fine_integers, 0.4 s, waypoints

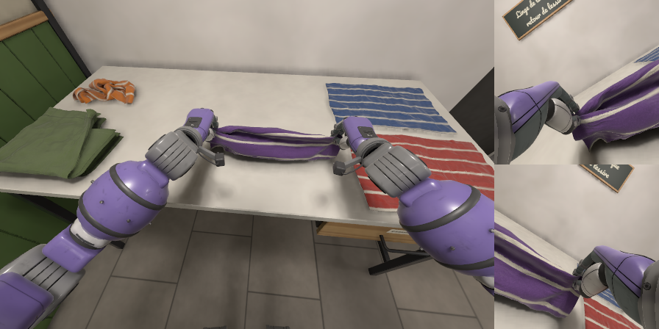R 555 -250 898, 52 0 -86, 85 -9 52, 0, tips 14 48 121, 22 56 125, 4 57 125, -13 52 122. L 586 98 897, 50 -9 -86, -86 6 -51, 0, tips 14 -48 120, 21 -61 126, 4 -61 126, -13 -53 122. Base. Head 0 52. Camera 171 0 1279, 62 0 -79, 0 -100 0
55540,-25009,89764,20063,18401,5641,0,1373,4844,12069,2250,5641,12485,406,5746,12463,-1254,5222,12161,58606,9800,89729,-18653,20267,-6101,0,1445,-4840,12013,2093,-6054,12563,392,-6102,12583,-1264,-5339,12198,0,0,0,-1,9074

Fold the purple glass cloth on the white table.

51649,-24692,86797,19377,17693,6445,0,2063,7759,10232,1931,3395,11382,479,4586,11931,-1255,5216,12162,54802,10171,86770,-17968,19627,-7007,0,2058,-7620,10290,1981,-3558,11446,499,-4602,11882,-1263,-5322,12194,3,0,0,-1,9095
